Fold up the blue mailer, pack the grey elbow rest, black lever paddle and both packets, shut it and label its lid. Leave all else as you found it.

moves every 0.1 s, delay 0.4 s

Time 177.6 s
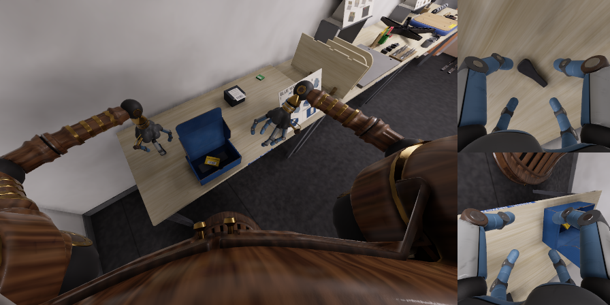C560 R547669370451582470413459529104t500438679i561500678m500562678r438500679e646607309 L398689372501600500416501446109t500564678i565500679m500435678r435500679e344596285

L499522497500497500500
L500522498
L500514499
hold
L500501499
L500500499
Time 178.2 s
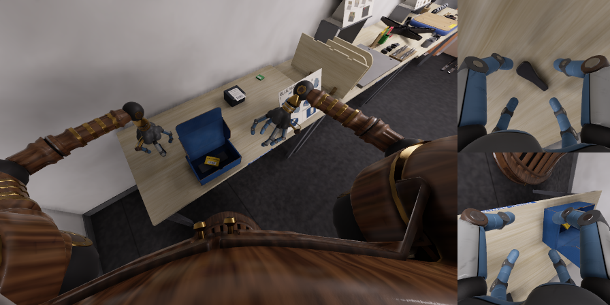C560 R547669371451582470413459529104t500438679i561500678m500562678r438500679e646607309 L398694372501600500417500444109t500564678i565500679m500435678r435500679e345599285

hold
Lt500498500i497500500m500502500r503500500
Lt500496500i495500500m500505500r505500500
hold
Lt500496500i495500500m500504500r505500500
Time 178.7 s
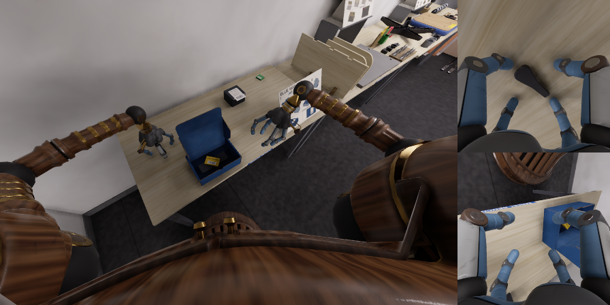C560 R547669371451582470413459529104t500438679i561500678m500562678r438500679e646607309 L398698372500600500418500443109t500564678i565500679m500436678r435500679e345601285

Lt500496500i495500500m500504500r505500500
Lt500496500i495500500m500504500r505500500
Lt500496500i495500500m500504500r505500500
Lt500496500i495500500m500504500r505500500
Lt500496500i495500500m500504500r505500500
Lt500496500i495500500m500504500r505500500
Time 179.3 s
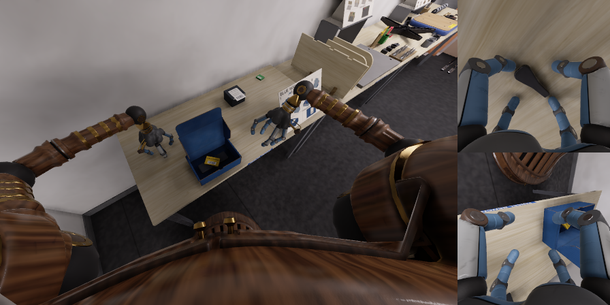C560 R547669371451582470413459529104t500438679i561500678m500562678r438500679e646607309 L398698372500600500418500443098t500559678i559500679m500441678r440500679e345601285

Lt500496500i495500500m500504500r505500500
Lt500496500i501500500m500504500r500499500
Lt500496501i501500500m500504501
Lt500496501m500504501
Lt500496500m500505500
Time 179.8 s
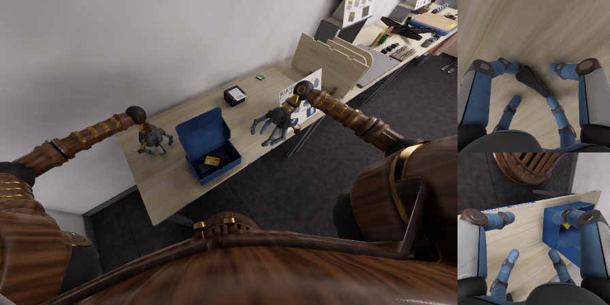C560 R547669371451582470413459529104t500438679i561500678m500562678r438500679e646607309 L398698372500600500418500443086t500552678i553500679m500447678r445500679e345601285

Lt500494500m500506500
Lt500494500m500506500
Lt500495500m500505500
Lt500495500m500506500
Lt500495500m500506500
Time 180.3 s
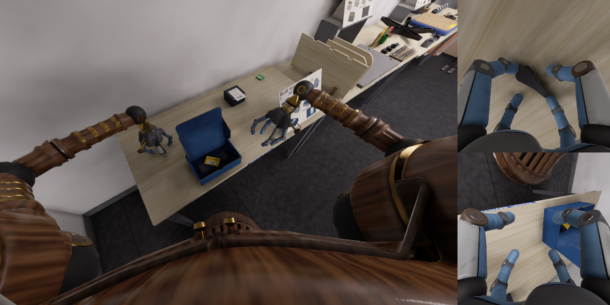C560 R547669371451582470413459529104t500438679i561500678m500562678r438500679e646607309 L398698372501600500418501443073t500546679i554500679m500453679r445500679e345601285

Lt500495500m500506500
Lt500495500m500506500
Lt500495500m500506500
Lt500495500m500506500
Lt500495500m500506500
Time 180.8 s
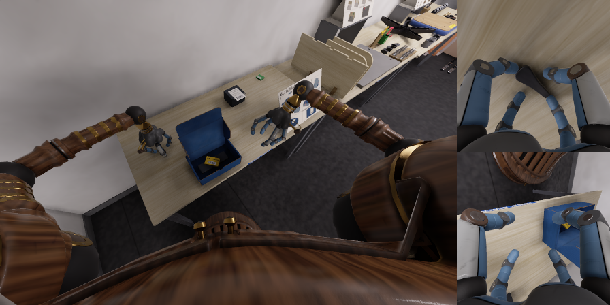C560 R547669371451582470413459529104t500438679i561500678m500562678r438500679e646607309 L398698372501600500418500443056t500537679i554500679m500461679r445500679e345601285

Lt500495500m500506500
Lt500495500m500506500
Lt500495500m500506500
Lt500495500m500506500
Lt500494500m500506500r500501500
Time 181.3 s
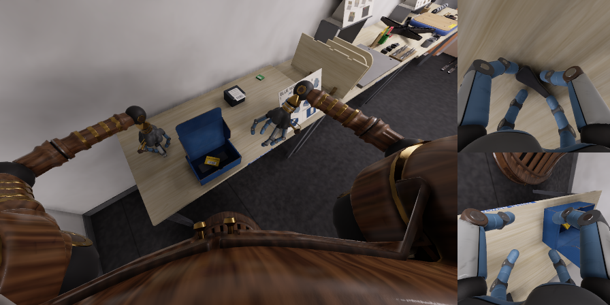C560 R547669371451582470413459529104t500438679i561500678m500562678r438500679e646607309 L398698372501600500418500443040t500529679i554500679m500470679r445500679e345601285

Lt500500499m500506500r500501500
Lt500498499i498500500m500503499r502501500
Lt500494497i492500498m500508495r508500498
Lt500490496i486500497m500512493r513500497
L500499499t500488494i484500495m500515491r515500496
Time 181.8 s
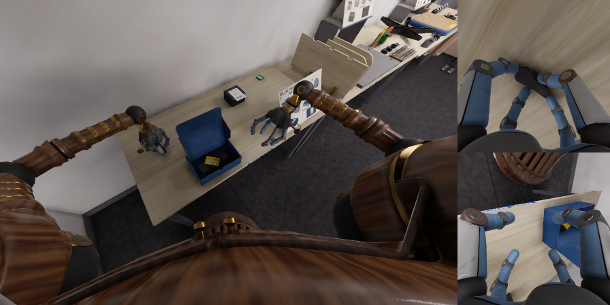C560 R547669371451582470413459529104t500438679i561500678m500562678r438500679e646607309 L398698372501600500418500443026t500523680i554500679m500477680r445500679e345601285

L500495499m500515492
L500489499t500490495
L500480499i486501496
L500475499e496486503
L500482499
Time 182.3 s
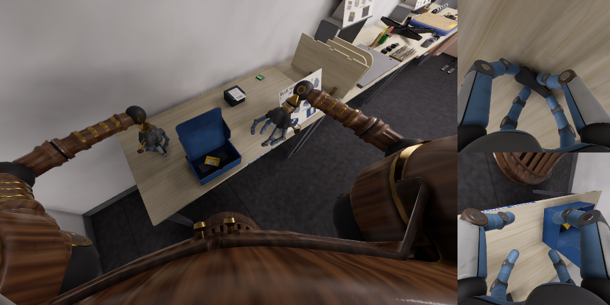C560 R547669371451582470413459529104t500438679i561500678m500562678r438500679e646607309 L398698372501600500418500443023t500522679i551500678m500479679r447500678e345601285

hold
L500499499500500500500
L500500499
L501496499
L506477500501498500500
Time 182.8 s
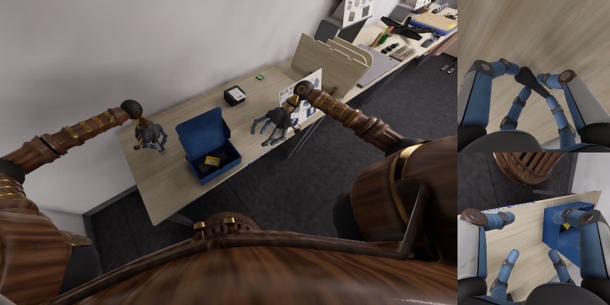C560 R547668371451582470413459529104t500438679i561500678m500562678r438500679e646607309 L398689372500600500418500443023t500522679i551500678m500479679r447500678e343596285

L511456502502495501500
L515448502502494501500e498477510
L519448503502494500500e500476513
L521449503501494500500e502477515
L521450502501494500500e504478516
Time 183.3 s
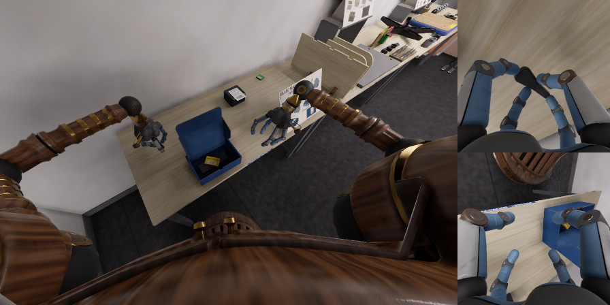C560 R548668370451582470413459529104t500438679i561500678m500562678r438500679e646607309 L400679372500600502420501440023t500522679i551500678m500479679r447500678e343592285

L522450502502494500500e505479516
L524450502502494500500e506478517
L525452500501494500500e509478520
L526452499501495500500e511477521
L528453499502495500500e512477521
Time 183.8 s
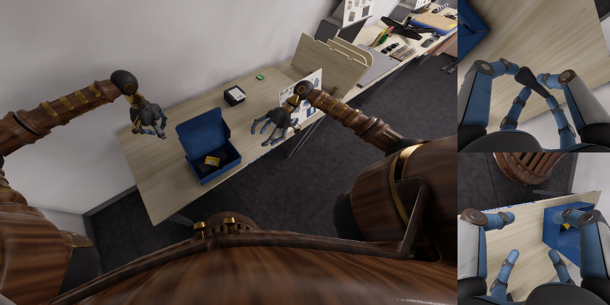C560 R547669370451582470413459529104t500438679i561500678m500562678r438500679e646607309 L410654374499600505426503432023t500522679i551500678m500479679r447500678e342581290

Re499500502 L529454498502494500500e513475522
L531456495502494500500e515475523
L533457494502494500500e518475523
L536460491501494500500e519476523
L539465487501494500500e522478524
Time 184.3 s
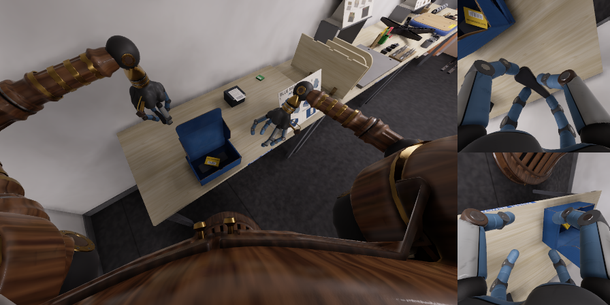C560 R547669370451582470413459529104t500438679i561500678m500562678r438500679e646608309 L425628375497600509434505425023t500522679i551500678m500479679r447500678e347569300

L542473483502495500500i486502496m501514493r515501496e524481524
L544482478502495500500e525486524
L543496473502494500500e525492523
L540509470502494500500e523498521
L535522468501495500500e521505519
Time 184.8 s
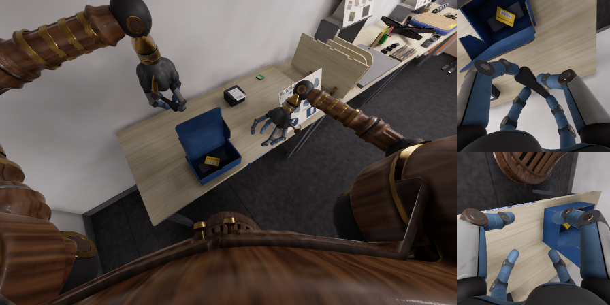C560 R547668370451582470413459529104t500438679i561500678m500562678r438500679e646607309 L445606370495599512444507418023t500522679i551500678m500479679r447500678e356554312

L530531467501495499500
L524536468502494499500
L520539470502494500500
L517542471501494500500
L515544472501494500500e517525513
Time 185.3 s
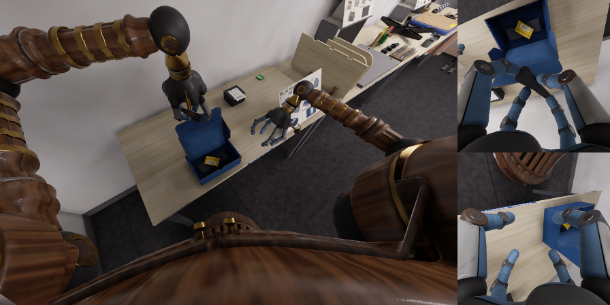C560 R547669370451582470413459529104t500438679i561500678m500562678r438500679e645607309 L468612353493599515454510412023t500522679i551500678m500479679r447500678e371551325

Re499499502 L513546473502495500500e516525511
L511546474502495499500e517527509
L509547475502494499500
L508547477502494500500
L507549480502495500500r514502496
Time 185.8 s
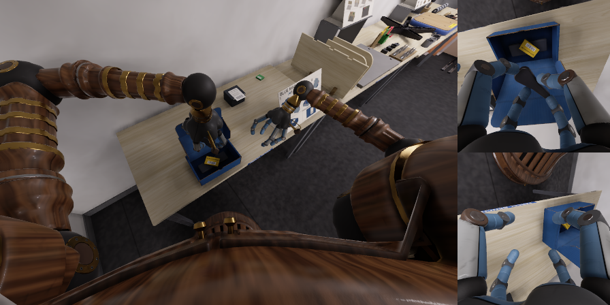C560 R547669370451582470413459529104t500438679i561500678m500562678r438500679e645607309 L478636338490598518464513408023t500522679i551500678m500479679r447500678e381563333

L506548486501495500500e513533501
L505539508499496499500e503521497
L503529530497498497500e492511493
L494528539494499496500e481510488
L485530538493500495500e472511483
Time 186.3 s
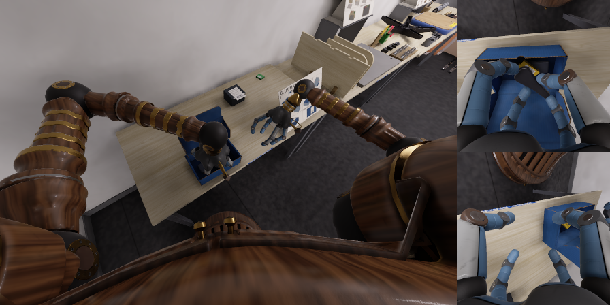C561 R547668370451582470413459529104t500438679i561500678m500562678r438500679e646606309 L482662328487597520475517405023t500522679i551500678m500479679r447500678e391581337

L483531530494500494500e476512483
L485530521495500495500
L491523511497500497500
L496515503499500498500
L499507500
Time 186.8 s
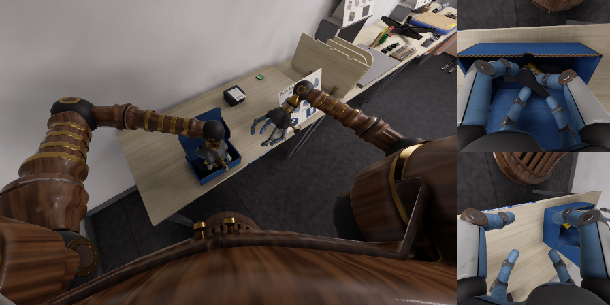C561 R547669370451582470413459529104t500438679i561500678m500562678r438500679e645607309 L480679344492599511478509403023t500522679i551500678m500479679r447500678e385587332

L499501500500500500500
hold
hold
Lt500493496i489501497m501510495r511502497
Lt500497499i496500499m500504498r504501499
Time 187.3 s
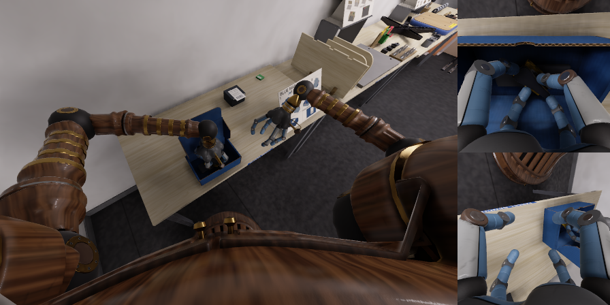C560 R547669370451582470413459529104t500438679i561500678m500562678r438500679e646607309 L477689348496600506478505403023t500522679i551500678m500479679r447500678e380593328

Lt500501500i501500500m500499500r499500500
Lt500501500i501500500r499500500
Lt500502500i502500500m500498500r498500500
Lt500502500i502500500m500498500r498500500
Lt500507500i506500500m500492500r494500500
Lt500518500i511500500m500482500r489500500
Lt500524500i515500500m500474500r485500500
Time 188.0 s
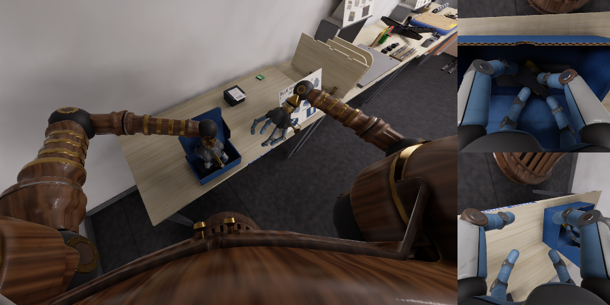C560 R547669370451582470413459529104t500438679i561500678m500562678r438500679e646607309 L477689348496600506478505403027t500524679i553500679m500477679r445500678e380593328

Lt500525500i517500500m500473500r482500500
Lt500521499i518500500m500477500r482500500
Lt500513500i511500500m500485500r488500500
Li504500500r496500500
Lt500502500i499500500r501500500
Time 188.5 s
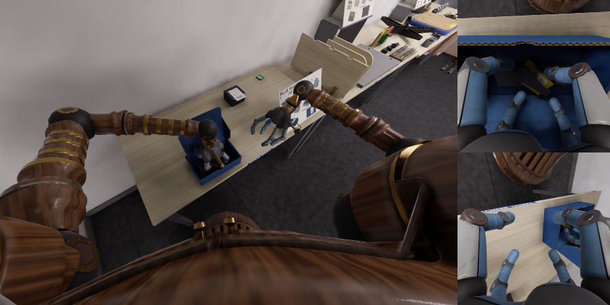C560 R547669370451582470413459529104t500438679i561500678m500562678r438500679e646607309 L477689348496600506478505403076t500549679i569500679m500453679r430500679e380593328

Li497500500r503500500
Li496500500r504500500
Li495500500r505500500
Li495500500r505500500
Li495500500r505500500
Li495500500r505500500
Li495500500r505500500
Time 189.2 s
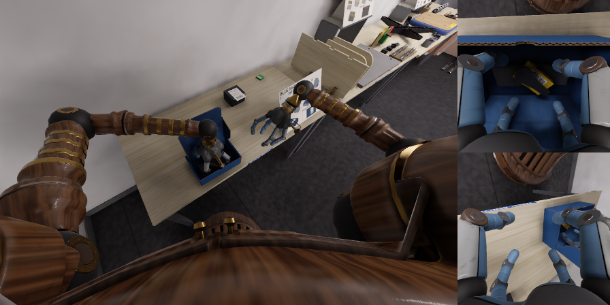C560 R547669370451582470413459529104t500438679i561500678m500562678r438500679e646607309 L477689348496600506478505403104t500562679i574500679m500438679r424500679e380593328

Li495500500r505500500
Li495500500r505500500
Li495500500r505500500
Li495500500r505500500
Lr505500500
L500496498
L502482495502500501500
L505468490504500502500e505481509
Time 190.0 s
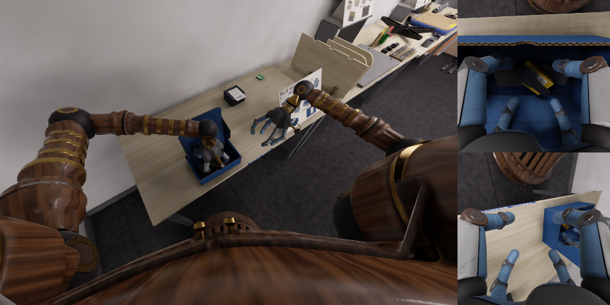C560 R547669370451582470413459529104t500438679i561500678m500562678r438500679e646607309 L477689348496600506478505403104t500562679i565500679m500438679r433500679e380593328

L513463479506500503500
L518465467507500505500
L511470458507500505500
L501473458506500504500e516489511
L492466478
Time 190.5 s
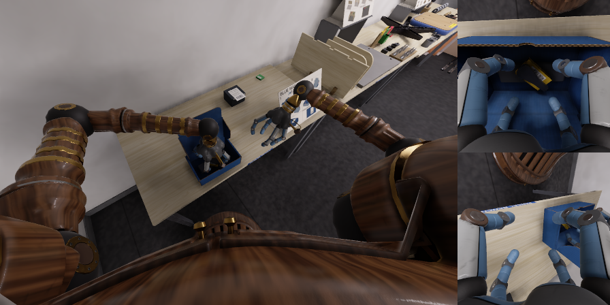C561 R547669370451582470413459529104t500438679i561500678m500562678r438500679e646607309 L479679345494599510478509403104t500562679i562500679m500438679r437500679e383587331

L487456502
L485451513497500500500
L486450516497500499500e478467492
L485451517497500499500e478467490
L483451517497500499500e477472487
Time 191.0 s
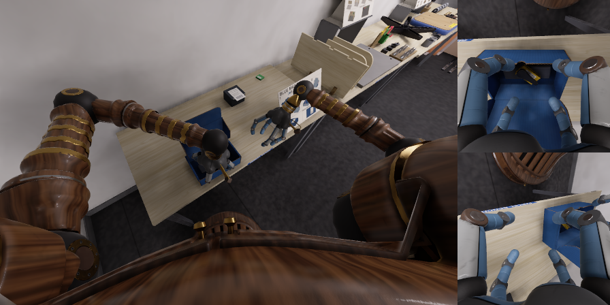C560 R547669371451582470413459529104t500438679i561500678m500562678r438500679e645607309 L481661330488597520477517404104t500562679i562500679m500438679r437500679e386578335

Re498500502 L479452517498500499500e475474483
L474455516498500499500e472475480
L468459515498499499500
L462464514498499499500
L455473513498500499500
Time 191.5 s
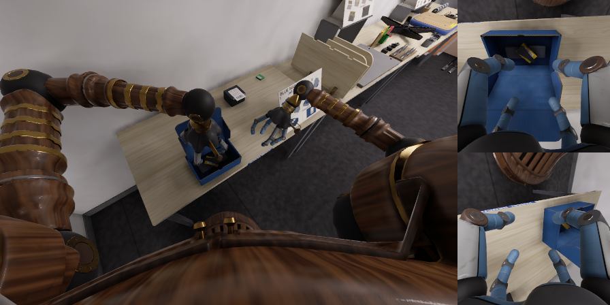C560 R547669370451582470413459529104t500438679i561500678m500562678r438500679e645607309 L474636338490598516477514404104t500562679i562500679m500438679r437500679e377564330

L449484510498500499500
L447498507498500499500e463507459
L448510503498500499500e466513458
L451521499498499499500e471518459
Re498501503 L456529497498499499500e475523460
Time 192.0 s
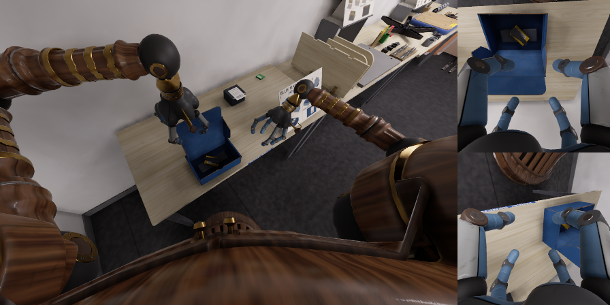C560 R547667371451582470413459529104t500438679i561500678m500562678r438500679e646606309 L456615346493599513477511403104t500562679i562500679m500438679r437500679e359554316

L462536495498500499500e480527464
L468542492498500499500e485526468
L476545489
L482547487498500500500
L489548484498500499500
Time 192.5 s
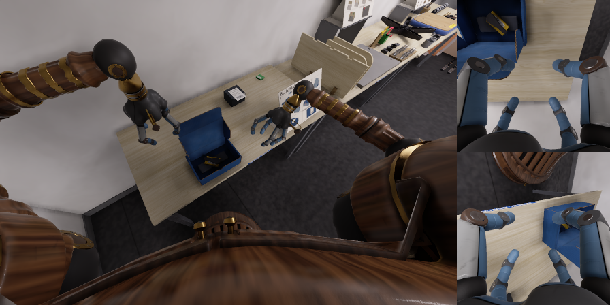C560 R547668371451582470413459529104t500438679i561500678m500562678r438500679e646607309 L427625348496600508478507403104t500562679i562500679m500438679r437500679e339566288

L495549482498500499500
L501548479498500499500e499525485
L503546475
L502544472499500499500
L500539471498500499500
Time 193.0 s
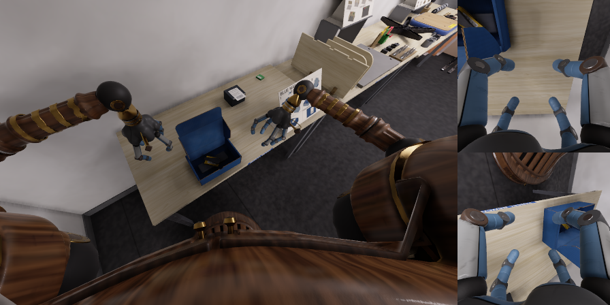C560 R547668371451582470413459529104t500438679i561500678m500562678r438500679e646607309 L417651341498600504478503403104t500562679i562500679m500438679r437500679e335583274

L498523480
hold
hold
L501499500
hold
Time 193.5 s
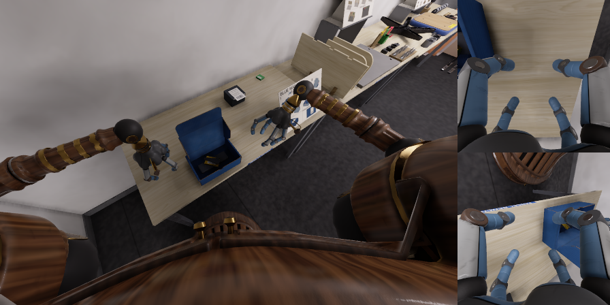C560 R547669371451582470413459529104t500438679i561500678m500562678r438500679e646607309 L417674329500600500477500403104t500562679i562500679m500438679r437500679e335593265

hold
R508481503 L490480506
R515462509 L480460513
R519456511 L476453514e491467497
R520458511 L474455512e491467494
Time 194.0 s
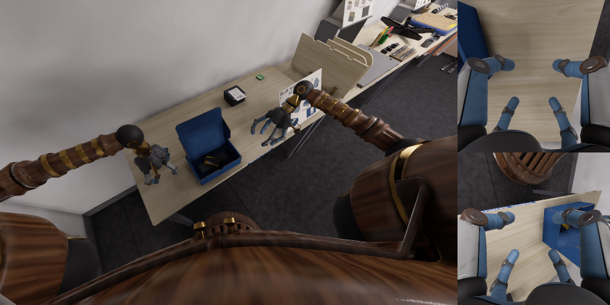C560 R547669371451582470413459529104t500438679i561500678m500562678r438500679e646607309 L417676327500600500477500403104t500562679i562500679m500438679r437500679e335594264

R521457513 L473455508e492469490
R521457513 L473454505e493470488
R521458512 L473452500e494472485
R521458512 L475451498e495473485
R520458512 L481450501e496470491
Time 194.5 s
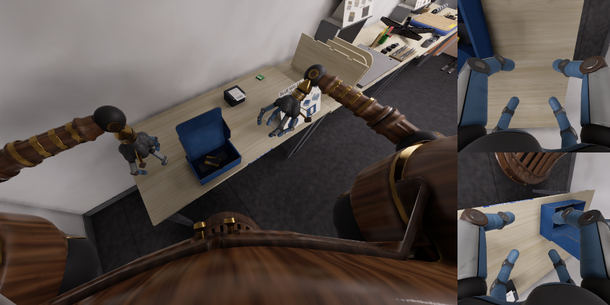C560 R555651376451582470413459529104t500438679i561500678m500562678r438500679e649598311 L408658333500600500477500403104t500562679i562500679m500438679r437500679e331582262

R520458512e500488505 L486449505e499469499
R520458512e499474510 L487448504e500470500
R518461512499499500500e499467510 L487451501e500474496
R511476506 L491470499e500484498
R503492500 L497490498e500495501
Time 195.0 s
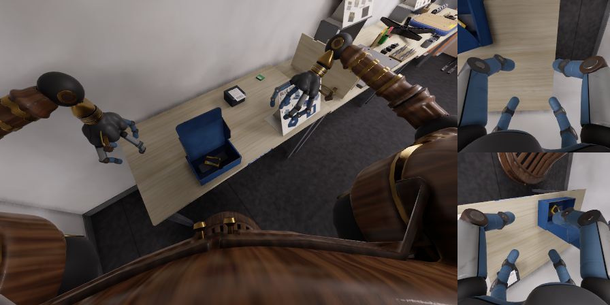C560 R567628383451582470413459529104t500438679i561500678m500562678r438500679e652584314 L395632335500600501477501403104t500562679i562500679m500438679r437500679e328566254

R500499499 Le500498502
hold
hold
L500499499
B500496502
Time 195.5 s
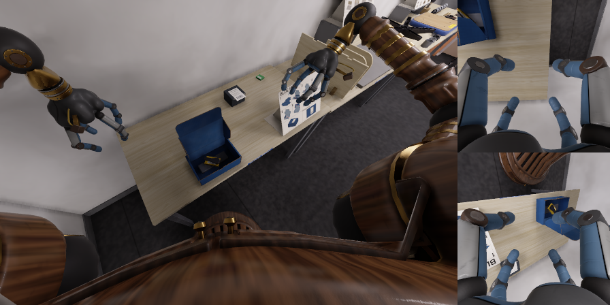C560 R574613388451582469413459528104t500438679i561500678m500562678r438500679e652574316 L390613336500600500477500403104t500562679i562500679m500438679r437500679e328555252

B501490507
B502483512
B503477516
B504470520
B505463524
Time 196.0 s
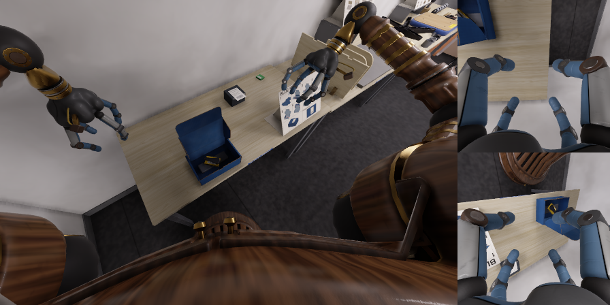C560 R574612388452582469413459528104t500438679i561500678m500562678r438500679e653574317 L390613336500600500477500403104t500562679i562500679m500438679r437500679e330554252

B506458528
B507453532
B508448536
B509444538
B509441540
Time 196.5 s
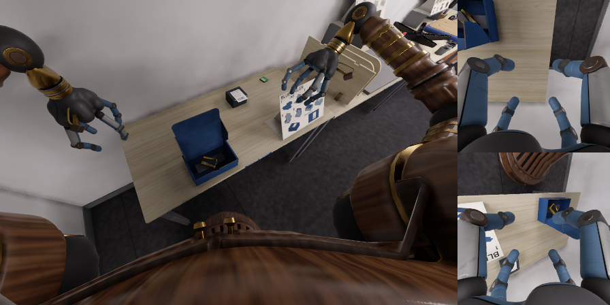C560 R574612388452582469413459528104t500438679i561500678m500562678r438500679e652574316 L390613336500600500477500403104t500562679i562500679m500438679r437500679e329554252

B510438543
B510435545
B510434545
B511433546
B511433546
